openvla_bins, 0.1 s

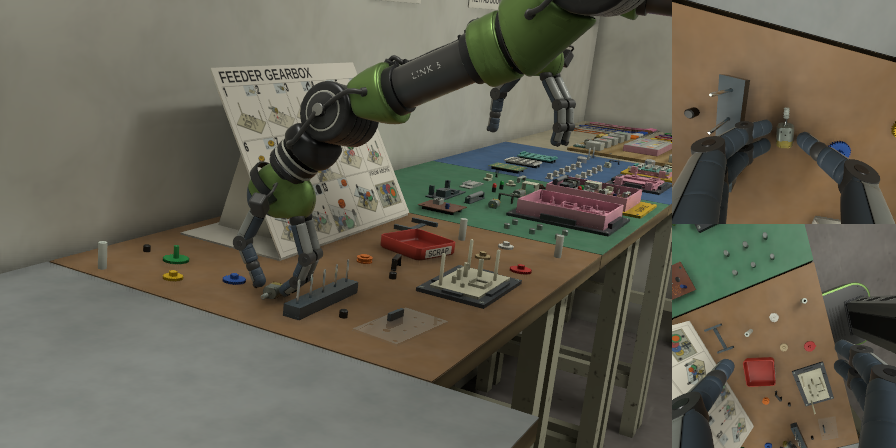R 302 -150 1438, -8 97 25, 69 23 -68, 109, tips 0 -64 146, 12 62 146, -12 62 146. L -79 72 1175, -9 97 25, -92 -17 36, 27, tips 0 23 145, 12 -21 146, -12 -22 147. Base. Camera 391, 9 -96 -25

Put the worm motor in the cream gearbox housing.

128 128 128 128 128 128 222 128 128 128 128 128 128 128 128 128 128 128 128 128 128 128 56 128 128 128 128 128 128 128 128 128 128 128 128
